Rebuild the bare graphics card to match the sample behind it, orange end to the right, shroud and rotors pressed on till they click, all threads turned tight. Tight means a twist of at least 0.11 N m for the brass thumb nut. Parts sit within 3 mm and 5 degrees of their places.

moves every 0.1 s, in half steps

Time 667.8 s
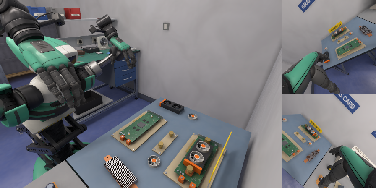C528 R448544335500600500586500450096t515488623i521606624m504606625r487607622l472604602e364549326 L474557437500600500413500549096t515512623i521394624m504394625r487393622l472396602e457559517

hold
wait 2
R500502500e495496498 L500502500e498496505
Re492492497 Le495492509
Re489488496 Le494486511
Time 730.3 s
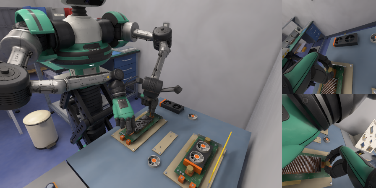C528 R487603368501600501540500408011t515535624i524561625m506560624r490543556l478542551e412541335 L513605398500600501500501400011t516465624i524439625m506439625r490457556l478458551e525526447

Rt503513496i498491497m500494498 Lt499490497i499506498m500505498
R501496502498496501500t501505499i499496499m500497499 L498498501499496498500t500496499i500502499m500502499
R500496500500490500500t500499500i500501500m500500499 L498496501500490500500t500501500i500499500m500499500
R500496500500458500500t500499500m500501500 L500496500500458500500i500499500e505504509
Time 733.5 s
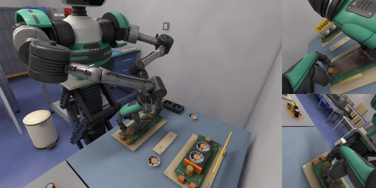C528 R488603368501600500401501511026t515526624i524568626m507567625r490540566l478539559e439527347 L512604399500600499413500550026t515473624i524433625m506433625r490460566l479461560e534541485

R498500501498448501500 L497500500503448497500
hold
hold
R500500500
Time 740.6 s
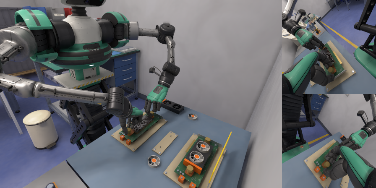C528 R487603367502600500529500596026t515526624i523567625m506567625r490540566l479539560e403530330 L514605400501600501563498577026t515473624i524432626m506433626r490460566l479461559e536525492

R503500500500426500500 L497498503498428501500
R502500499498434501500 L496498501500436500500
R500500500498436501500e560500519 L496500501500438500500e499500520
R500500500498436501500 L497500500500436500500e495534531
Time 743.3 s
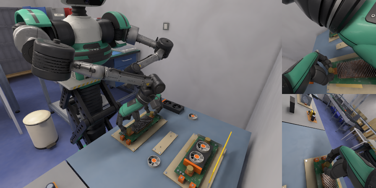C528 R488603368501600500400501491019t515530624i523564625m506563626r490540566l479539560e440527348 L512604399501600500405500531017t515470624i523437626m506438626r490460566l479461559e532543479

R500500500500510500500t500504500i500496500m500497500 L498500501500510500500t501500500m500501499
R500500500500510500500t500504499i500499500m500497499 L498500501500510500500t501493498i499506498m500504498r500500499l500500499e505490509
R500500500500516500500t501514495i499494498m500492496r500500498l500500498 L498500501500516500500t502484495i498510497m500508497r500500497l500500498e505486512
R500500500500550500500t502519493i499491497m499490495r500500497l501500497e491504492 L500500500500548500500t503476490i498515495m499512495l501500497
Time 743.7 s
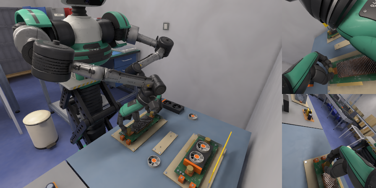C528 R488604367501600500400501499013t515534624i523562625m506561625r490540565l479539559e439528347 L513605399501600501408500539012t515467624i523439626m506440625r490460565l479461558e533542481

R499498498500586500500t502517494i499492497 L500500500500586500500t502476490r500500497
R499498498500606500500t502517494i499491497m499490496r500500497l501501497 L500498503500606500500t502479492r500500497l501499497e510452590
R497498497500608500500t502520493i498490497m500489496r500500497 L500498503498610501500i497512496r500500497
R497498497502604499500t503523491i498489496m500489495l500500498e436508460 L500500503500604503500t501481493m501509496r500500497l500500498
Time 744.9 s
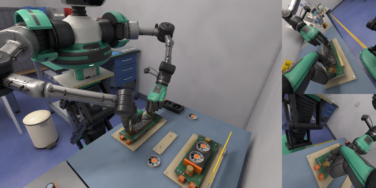C528 R487603367501600500521500598011t515534624i523561625m506560625r490542557l478541551e407530331 L513605399501600500557499582012t515466624i525439626m506440625r490459557l478459551e536523494

R496500501499588498500t502511496i499494498r499501499e430478487 L500498500501588502500t501487496i498510497m500507497
R496500501499596498500m500494498 L500498500501596502500t501489496
R496498501500586500500t502512496e457452493 L500498500501588502500t501491497i498509497m500506498
R496498501500574500500t502515495i498491497m500492497r500501500 L500498500500576500500t500493498i498508497m500505498
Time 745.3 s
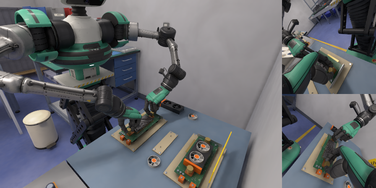C528 R487603367501600500574500567011t515535623i524562625m506560625r490542556l478542551e396524329 L514605399500600500594499533011t515466624i525440626m506440625r490457556l478459551e536528482

R497500503500566500500t503517494i498490497m500491496e477480499 L500498500500568500500t500494498i498507497m500504498e491504438
R497500505500566500500t502516495e472520501 L500498500500566500500t500497499i498505498m501502499
R497500505500568500500 L500498500502568499500t501496499m501503499l500500501
R497500503500570500500t503515495i498491497 L500498500502570499500t501493498i498507498m500504498
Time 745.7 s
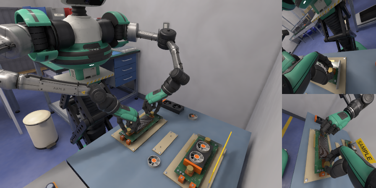C528 R487603367500600500596500526011t514535624i524561625m506560625r490543556l478542551e391524329 L514605399500600500599500486012t515467624i524440626m506440625r490457556l478459551e534530469

R498500504498580501500t503514495i498492497m500492497 L500498500500580500500t501491498i498508498m500505498e479496431
R498500504497594500500t502512496i499493497m500493497 L500498500500592500500
R498498504499604498500t502511496 L500498500500602500500l500500499
R501498504499608498500 L499500498502606499500t501493497m500504498e470488436
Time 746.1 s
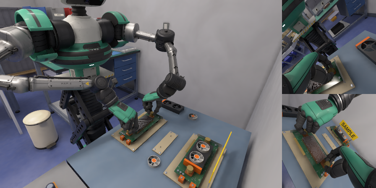C528 R487603367501600501593500464011t515535624i524562625m506560625r490543556l478542551e394533330 L513605399500600500571500430012t515467624i524440626m506440625r490457556l478459551e529529455

R501498504497610500500t502512496i498491498 L499500498500610497500t501494498i499506498m500503499
R503498503498612501500t502515495i498490497m500492497e597548529 L499498498499610498500t501495499e480476459
R501498504498590501500t502518493m500491496 L500498500500586500500t501493498i499507497
R501498504498546501500t502517494m500492497 L500498500500546500500t501490497i499508497m500505498
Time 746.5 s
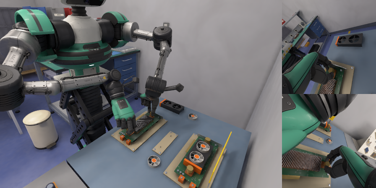C528 R487603368501600501546500411011t515535624i524561625m506560625r490543556l478542551e410542335 L513605399500600501507500400012t515467624i524440626m506441625r490457556l478459551e525525447

R500498503498514501500t502515495i498491497
Rt503514495i498492497m500492497
Rt503513495m500493497 Lt501490497
R501496502500496500500t501507498i499496499m500496499 L500498500500496500500t500495499i499504499m500502499
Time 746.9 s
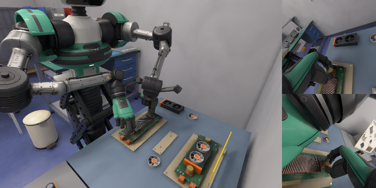C528 R487603368501600500540500408011t515535624i524561625m506560625r490543556l478542551e412543336 L513605399501600501500501400011t515467624i524440625m506441625r490457556l478459551e525525447

R501496502500494500500t499500500i500499500m499500500 L500496500500492500500t500501500i499500500m500500501
R500496500500470500500t500499500i500501500m500501500 L502496499500468500500i500499500m500499500
R500496500500430500500t500499500i500501500m500502500e442466476 L503498500499428498500t500502500i500499500m500498500e510512518
R499498498500400500500t500498500i500502500m501502500 L501500502499398498500t500502500i500498500m500498499
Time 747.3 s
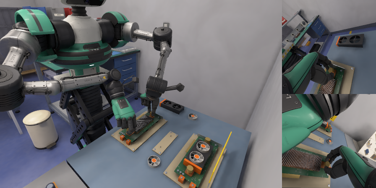C528 R487603368501600500560500420015t515532624i524563625m506562626r490543556l478542551e406540333 L514604398501600501524501403015t515468624i524438626m506438626r490457556l478459551e526526448

R497500500500388500500t500498500i500503500m500502500e408450477 L500500500500388500500t500503500i500497500m500498499e525516547
R497500500502386499500t500495500i500504500m500505499r500498503l500499503 L501500502498388501500t500504500i500495499m500495499r500501502l501501503
R497498500502388499500r500497504e440450489 L501498502498388501500r500502506e532508573
R499498498502398499500r500498506l501498506e468442491 L501498504498396501500r500501505l501502506
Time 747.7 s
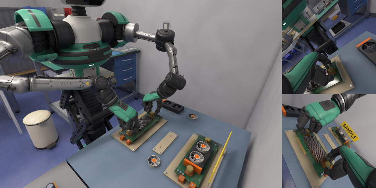C528 R486603368500600499599500487024t515528624i524567625m506567625r490541559l478541553e391531330 L514604399502600501585499447024t515472624i524434625m506433625r490458559l478460553e531529459

R500496497503416497500r500500504l500499503 L500500503500412503500t500501500l500501504
R502496496503430497500t500499500r500500502l500500503 L500500503500426503500r500500502
R500500494502434499500r500500502l500500502 L498500501498432501500r500500502l500500502e514498562
R502500496500434500500r500500502 L498498501497432500500r500500502
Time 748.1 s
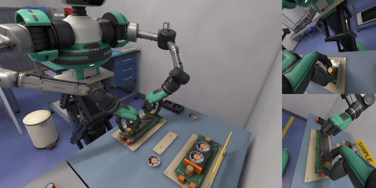C528 R487603367501600499592500540026t515527624i524567625m506568625r490540563l478540557e392522329 L514605399501600501600499501025t515473624i524433625m506432625r490459563l478461557e535529473

R503498497500434500500r500500502e517520501 L498498501498432501500r500500502l501500502
R502498499500434500500r500500502l501500501e517546504 L498500501498434501500
R500500500503422500500 L500500503500424500500r500501501
R500500500503404500500 L500500503500406500500r500501501e502474572
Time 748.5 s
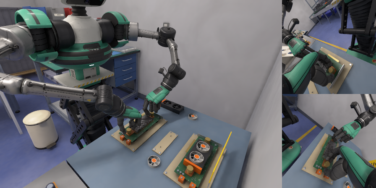C528 R487603367501600499562500578026t515527624i524567625m506568625r490540565l479540559e396528330 L514605399501600501588499548025t515473624i524433625m506432625r490459565l479461559e536528486

R503498500502402499500l500499501 L498500504500404500500r500501501
R503498500500418500500 L498498501497418500500e499458538
R501500502500432500500 L497498500499432498500
R500502500498436501500 L496498501500438500500e499474517
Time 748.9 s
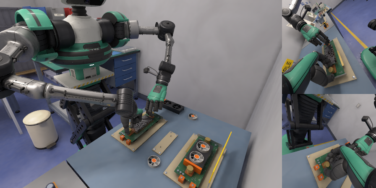C528 R487603367501600500507500600026t515527624i524567625m506568625r490540566l478539560e409532332 L514604400501600501545499589025t515473624i524433625m506432625r490460566l479461559e536520494

R500500500498436501500e560500517 L494500502500438500500e494510524
R502498499498436501500 L498500501498436501500e494542529
R503498500500436500500 L500498500498434501500e491558529
R501502502499426498500 L500500500500424500500e489574521
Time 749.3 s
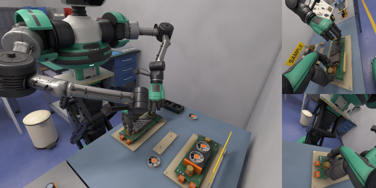C528 R487603367501600500462500593026t515527624i524567625m506568625r490540566l478539560e421532336 L512604400500600501503499600025t515473624i524433625m506432625r490460566l479461559e535526500

R501500502497408500500e571486536 L500500500500406497500
R500500500498418501500 L502498499500416497500
R502498499498456501500 L502496496497452497500
hold
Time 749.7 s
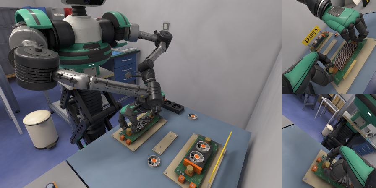C528 R488603367501600500422501563026t515527624i524567625m506568625r490540566l478539560e432531342 L513604399500600500453500588025t515473624i524433625m506432625r490460566l479461559e534535498

hold
R498500501500500500500
hold
hold
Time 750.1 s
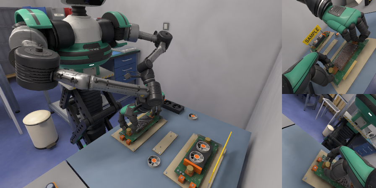C528 R488603367501600500422501562026t515527624i524567625m506568625r490540566l478539560e432531342 L513604399501600500452501588025t515473624i524433625m506432625r490460566l479461559e534536498

R502500499500504500500t500504500i499495500m500496500 L500502500500504500500t500496500i499504500m501504500
R502502499500508500500 L498502501500508500500
R500502500500510500500i500495500m500496500 L500502503501510502500m500504500
R498500501500510500500t500503500m500496500 L500500500501510502500t500497500i500503500m500504500
